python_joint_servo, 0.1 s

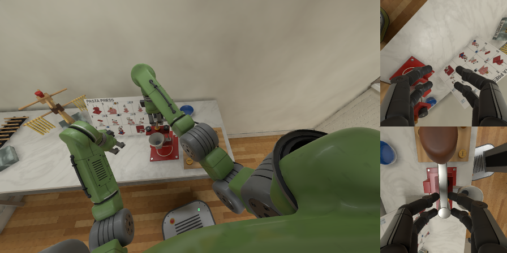R joints -22 18 80 16 63 -152 -80, 553 -10 342, 0 0 -100, -97 26 0, 15, tips 18 -15 145, 18 16 146, -18 21 146, -18 -20 146. L joints 4 -25 70 86 134 130 -18, 522 226 299, 45 2 -89, 75 53 39, 45, tips 19 31 147, 18 -30 147, -18 -31 147, -18 30 147. Torso joints 817. Base. Camera 103 -23 855, 56 -20 -81, -34 -94 0
right.servo_j([-0.378, 0.311, 1.398, 0.288, 1.100, -2.646, -1.400])
right.gripper.move(0.015)
right.move_thumb(0.018, -0.015, 0.145)
right.move_index(0.018, 0.016, 0.146)
right.move_middle(-0.018, 0.021, 0.146)
right.move_ring(-0.018, -0.020, 0.146)
left.servo_j([0.067, -0.444, 1.217, 1.496, 2.332, 2.266, -0.316])
left.gripper.move(0.045)
left.move_thumb(0.019, 0.031, 0.147)
left.move_index(0.018, -0.030, 0.147)
left.move_middle(-0.018, -0.031, 0.147)
left.move_ring(-0.018, 0.030, 0.147)
torso.move(0.817)
base.move(0.000, 0.000, 0.000)

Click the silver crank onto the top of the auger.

right.servo_j([-0.380, 0.337, 1.424, 0.244, 1.119, -2.669, -1.380])
right.gripper.move(0.037)
right.move_thumb(0.018, -0.029, 0.146)
right.move_index(0.018, 0.032, 0.146)
right.move_middle(-0.018, 0.034, 0.147)
right.move_ring(-0.018, -0.033, 0.147)
left.servo_j([0.067, -0.445, 1.217, 1.497, 2.332, 2.266, -0.316])
left.gripper.move(0.046)
left.move_thumb(0.018, 0.031, 0.147)
left.move_index(0.018, -0.031, 0.146)
